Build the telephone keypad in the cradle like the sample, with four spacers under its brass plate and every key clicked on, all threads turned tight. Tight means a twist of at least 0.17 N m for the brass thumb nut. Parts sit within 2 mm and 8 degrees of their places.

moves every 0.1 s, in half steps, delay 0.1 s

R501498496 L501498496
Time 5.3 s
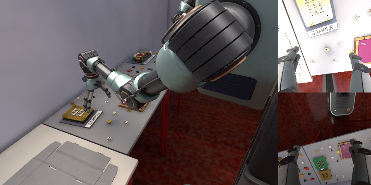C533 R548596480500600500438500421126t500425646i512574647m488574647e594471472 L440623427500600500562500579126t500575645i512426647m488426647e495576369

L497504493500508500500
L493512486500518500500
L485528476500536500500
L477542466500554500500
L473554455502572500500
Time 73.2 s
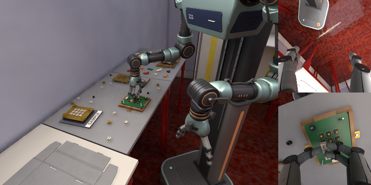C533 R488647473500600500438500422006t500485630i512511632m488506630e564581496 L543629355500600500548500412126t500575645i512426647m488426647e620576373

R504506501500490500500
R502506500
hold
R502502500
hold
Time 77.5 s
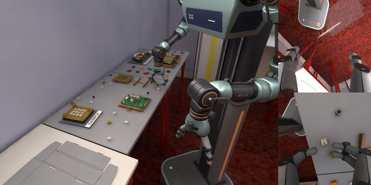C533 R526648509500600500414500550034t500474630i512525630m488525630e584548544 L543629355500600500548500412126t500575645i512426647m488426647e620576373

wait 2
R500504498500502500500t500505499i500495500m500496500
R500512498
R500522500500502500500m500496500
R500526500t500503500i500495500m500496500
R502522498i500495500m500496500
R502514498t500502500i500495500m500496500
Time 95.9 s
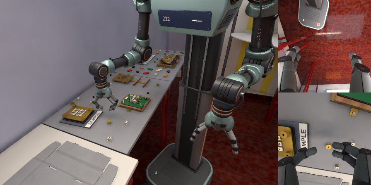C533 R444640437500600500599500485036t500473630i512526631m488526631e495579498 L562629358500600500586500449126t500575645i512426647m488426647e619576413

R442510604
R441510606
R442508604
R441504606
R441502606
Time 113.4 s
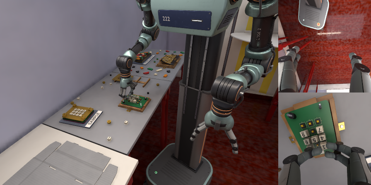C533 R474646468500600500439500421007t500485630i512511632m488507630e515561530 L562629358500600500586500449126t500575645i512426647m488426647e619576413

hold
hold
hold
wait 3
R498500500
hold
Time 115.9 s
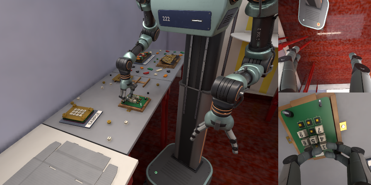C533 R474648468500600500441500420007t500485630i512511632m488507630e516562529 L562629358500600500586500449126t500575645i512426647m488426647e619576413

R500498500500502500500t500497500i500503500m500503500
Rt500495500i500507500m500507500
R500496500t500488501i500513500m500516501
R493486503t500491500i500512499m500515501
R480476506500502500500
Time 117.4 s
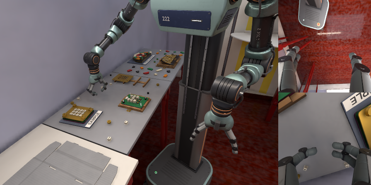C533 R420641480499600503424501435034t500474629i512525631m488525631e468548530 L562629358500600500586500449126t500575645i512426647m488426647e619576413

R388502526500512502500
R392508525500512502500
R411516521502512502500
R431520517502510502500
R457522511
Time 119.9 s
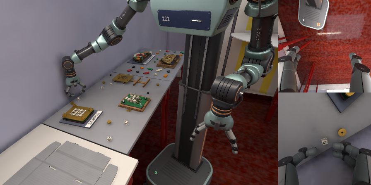C533 R386648488498600503416500445034t500474629i512525631m488525631e457558507 L562629358500600500586500449126t500575645i512426647m488426647e619576413

R500512500500498500500
R500520498t500505500i500495500m500495500
R502524498500498500500i500495500m500495500
R502520500t500502500i500495500m500495500
R502512500t500502500i500495500m500495500
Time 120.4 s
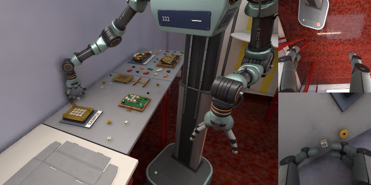C533 R386654488499600503417500444023t500479629i512519631m488519631e456559501 L562629358500600500586500449126t500575645i512426647m488426647e619576413

R502504500t500503500i500495500m500495500
Rt500504500i500495500m500495500
Rt500504500i500495500m500495500
Rt500504500i500495500m500495500
Rt500504500i500495500m500495500
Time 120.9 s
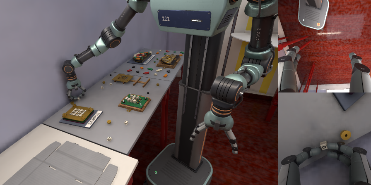C533 R386655488498600503417500444013t500483629i512513631m488512631e456559500 L562629358500600500586500449126t500575645i512426647m488426647e619576413

Rt500504500i500495500m500495500
Rt500499500i500500499m500495500
Rt500501498i500498498m500500499
Rt500503498i500497498m500500499
hold
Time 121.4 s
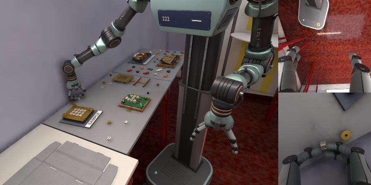C533 R386655488498600503417500444007t500484630i512511631m488506631e456559500 L562629358500600500586500449126t500575645i512426647m488426647e619576413

Ri500496499m500499500
hold
hold
R502488500
R502474500498500500500
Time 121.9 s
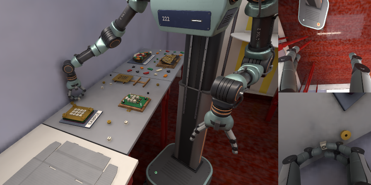C533 R386655488498600503417500444006t500485630i512511632m488506630e456559500 L562629358500600500586500449126t500575645i512426647m488426647e619576413

R508456500498502500500
R521446497498506500500
R549448493498516500500
R577458487498526500500
R603474480497534497500
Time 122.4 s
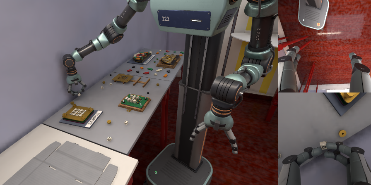C533 R390644487499600502414500449006t500485630i512511632m488506630e459555514 L562629358500600500586500449126t500575645i512426647m488426647e619576413

R620488476497540497500
R629494474498542500500
R627496473498542500500
R627498473498542500500
R627500473498542498500
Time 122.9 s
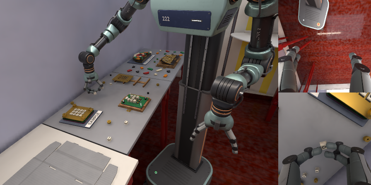C533 R422641481499600501402499483006t500485630i512511632m488506630e469545533 L562629358500600500586500449126t500575645i512426647m488426647e619576413

R627498473498544498500
R625498475500544500500
R627498475500542500500
R623498474500540500500
R620498476500540498500
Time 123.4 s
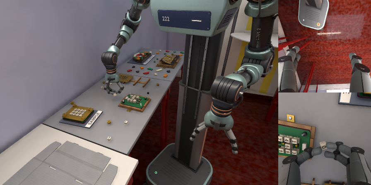C533 R460641473499600500404499526006t500485630i512511632m488506630e496552538 L562629358500600500586500449126t500575645i512426647m488426647e619576413

R614498476500538498500
R605500479500536500500i500495497
R595504480500532500500
R569508485500522498500
R541514489500514498500
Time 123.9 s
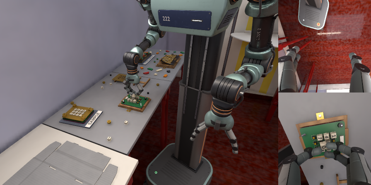C533 R489641468500600500418500557006t500485630i512511632m488506630e536558526 L563629358500600500586500449126t500575645i512426647m488426647e619576413

R519520496
R504522499498502500500
R500516500
R500510500500500500500
hold
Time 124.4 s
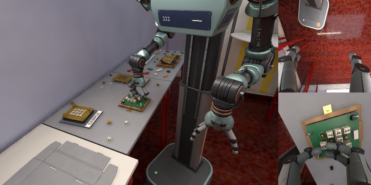C533 R493646467500600500421500561006t500485630i512511632m488506630e540558523 L562629358500600500586500449126t500575645i512426647m488426647e619576413

hold
hold
hold
hold
hold
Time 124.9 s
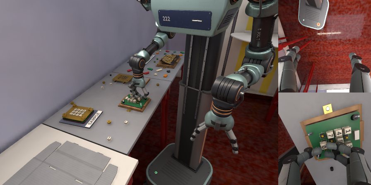C533 R493646467500600500420500561006t500485630i512511632m488506630e540558523 L562629358500600500586500449126t500575645i512426647m488426647e619576413

R500500500
R498502500
hold
hold
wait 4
R500502502500498500500
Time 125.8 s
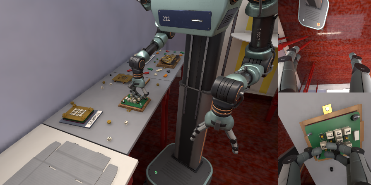C533 R492647467500600500420500561006t500485630i512511632m488506630e540559523 L562629358500600500586500449126t500575645i512426647m488426647e619576413

R500506502500496500500
R500506502
R500506500
hold
hold
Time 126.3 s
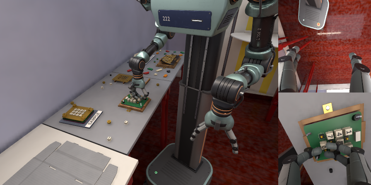C533 R492648467500600500419500559006t500485630i512511632m488506630e539559523 L562629358500600500586500449126t500575645i512426647m488426647e619576413

hold
hold
hold
R500498500500498500500t500501500i500497499
Rt500501500i500499500
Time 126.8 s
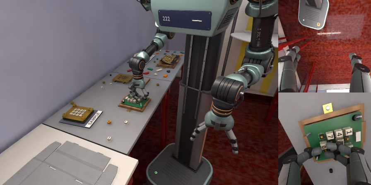C533 R492648467500600500419500559006t500485630i512511632m488506630e540559522 L562629358500600500586500449126t500575645i512426647m488426647e619576413

Rt500498500i500502500m500502500
R500500500t500497500i500504500m500503500
Rt500495500i500505500m500505500
R500498500t500492500i500510499m500514500
R500492500t500495499i500508499
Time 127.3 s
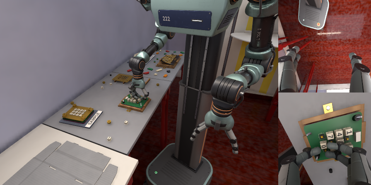C533 R492648467500600500419500558013t500481630i512514632m488509630e540559522 L562629358500600500586500449126t500575645i512426647m488426647e619576413

R500482500
R500468500500502500500
R500458500m500502501
R500462500
R500474500
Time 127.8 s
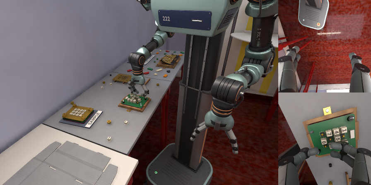C533 R492641467500600500419500559027t500477629i512521631m488521630e540557525 L562629358500600500586500449126t500575645i512426647m488426647e619576413

R500486500
Rt500501500
hold
hold
B498504500
B492515499
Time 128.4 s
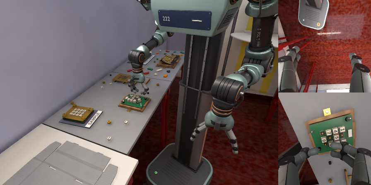C533 R492638467500600500419500559026t500478629i512521631m488521631e540556525 L563629358500600500586500449126t500575645i512426647m488426647e619576413

B484528498
B480537498
B480537499
B484530499
B492515499
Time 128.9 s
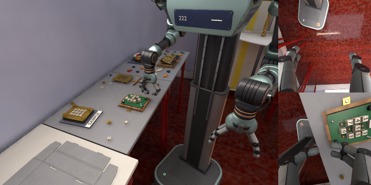C533 R512638462500600500420500560026t500478629i512521631m488521631e557556521 L581629353500600500585500448126t500575645i512426647m488426647e635576408

hold
hold
hold
hold
hold
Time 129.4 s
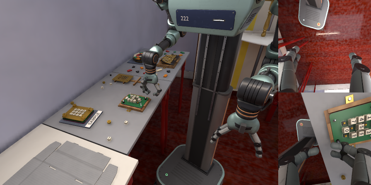C533 R510639463501600500420501560026t500478629i512521631m488521631e560556521 L580629353501600500585499448126t500575645i512426647m488426647e638576408

hold
hold
hold
hold
R482502488t500497500i500502500m500502500
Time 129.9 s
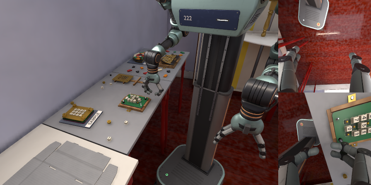C533 R513638462500600500420500560026t500478629i512521631m488521631e561556520 L582629352500600500585500448126t500575645i512426647m488426647e639576407

R468504468500502500500t500496500i500504500m500504500
R449508445500504500500
R429512425500504500500i500502500
R415510413500504500500
R407508411500504500500
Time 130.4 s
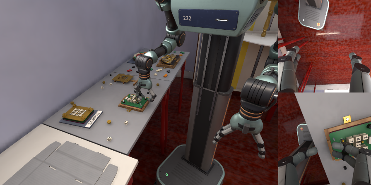C533 R497641446500600500422500562034t500474629i512525631m488525631e548572505 L582629352500600500585500448126t500575645i512426647m488426647e639576407

R409506414500506500500
R418506418500506500500
R430512429500504500500
R443520442
R463524463500502502500
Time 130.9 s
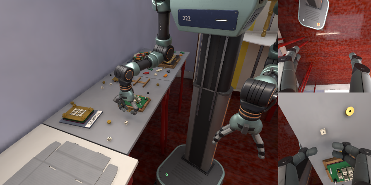C533 R476644426501600500424500565034t500474629i512525631m488525631e531581486 L582629352500600500585500448126t500575645i512426647m488426647e639576407

R480522481
R493516494
R498508500
hold
hold
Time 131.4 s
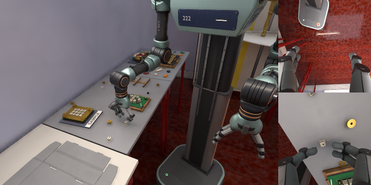C533 R472649422500600500425500566034t500474629i512525631m488525631e526582479 L582629352500600500585500448126t500575645i512426647m488426647e639576407

hold
hold
hold
hold
hold
R503498503
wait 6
R506504501t500506501i500495500m500495500
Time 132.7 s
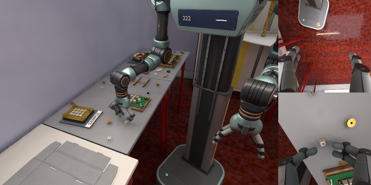C533 R472649422500600500425500566034t500474629i512525631m488525631e527582480 L582629352500600500585500448126t500575645i512426647m488426647e639576407

R510510500
R510518502t500506500i500495500m500495500
R508524502i500495500m500495500
R504524501i500495500m500495500
R502518500t500497500i500495500m500495500
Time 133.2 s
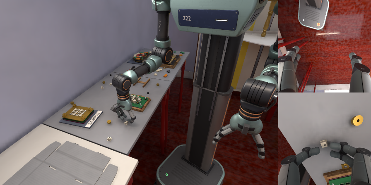C533 R474653422500600500425500566021t500481630i512519631m488519631e528582479 L582629352500600500585500448126t500575645i512426647m488426647e639576407

Rt500496500i500495500m500495500
Ri500495500m500495500
Ri500495500m500495500
Ri500495500m500495500
Ri500495500m500495500
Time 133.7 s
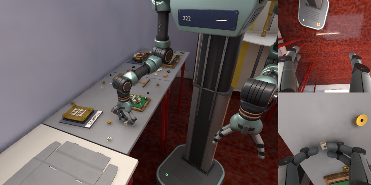C533 R474655422500600500425500566018t500477630i512512631m488512631e528582479 L582629352500600500585500448126t500575645i512426647m488426647e639576407

Ri500495500m500495500
R500500502i500495500m500494500
Rt500505499i500499499m500499499
Rt500507499i500498499m500498499
Rt500509500i500498500m500498500
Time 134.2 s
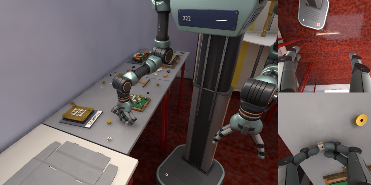C533 R474655423500600500425500566010t500479629i512506631m488506631e528582479 L582629352500600500585500448126t500575645i512426647m488426647e639576407

Rt500503500i500499500m500499500
Rt500503499i500497498m500499499
R502498500t500503498i500496497
R502490500t500504498i500494497m500498499
R502478502
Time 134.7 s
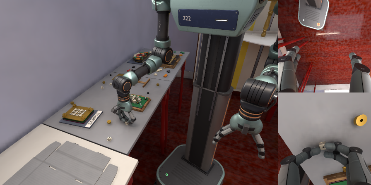C533 R474655422500600500425500566007t500482630i512508632m488505630e528582479 L582629352500600500585500448126t500575645i512426647m488426647e639576407

R503462507
R505450513
R514452536
R524458559500496498500
R534472586500494498500
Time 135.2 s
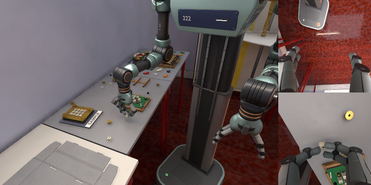C533 R476644428500600500424500565006t500482630i512508632m488503629e529581485 L582629352500600500585500448126t500575645i512426647m488426647e639576407

R540484603500494500500
R542494604500494500500
R539498599500496500500
R533502581498496500500
R527504563
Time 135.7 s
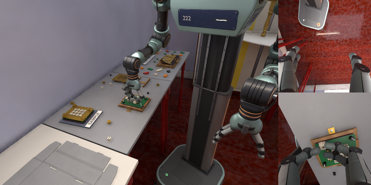C533 R488641457500600500421500561006t500482630i512508632m488503629e530565521 L582629353500600500585500448126t500575645i512426647m488426647e639576407

R516508538500498500500
R508512520
R504510509
R502508502
hold
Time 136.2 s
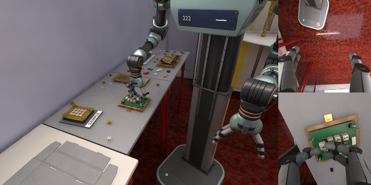C533 R490644463500600500420500560006t500482630i512508632m488503629e529560527 L582629352500600500585500448126t500575645i512426647m488426647e639576407

hold
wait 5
R500500498
hold
hold
R502498500
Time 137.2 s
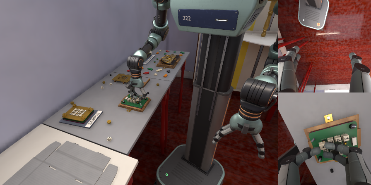C533 R490644462500600500420500560006t500482630i512508632m488503629e530561526 L582629352500600500585500448126t500575645i512426647m488426647e639576407

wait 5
R500502500
R498506500
R498508500500502500500
R500508500500504500500
R500510500500504500500
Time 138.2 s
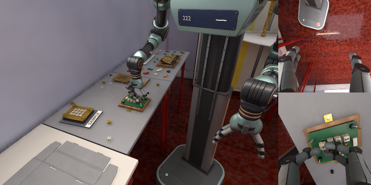C533 R489646462500600500421500561006t500482630i512508632m488503629e530561525 L582629352500600500585500448126t500575645i512426647m488426647e639576407

R498510500500504500500
R498508500
R500504500
hold
R502500500
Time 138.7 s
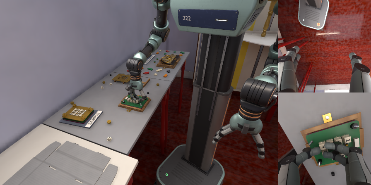C533 R489648462500600500422500563006t500482630i512508632m488503629e531562524 L582629352500600500585500448126t500575645i512426647m488426647e639576407

hold
R500500500
hold
hold
hold
